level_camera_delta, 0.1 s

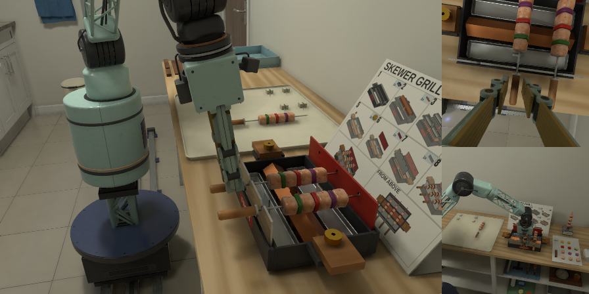R 8 365 597, 15 99 3, 18 0 -98, 30. Base. Camera 482, -1 45 89, 100 3 0

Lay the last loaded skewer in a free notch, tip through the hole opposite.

R502471520500500500500 B500500500
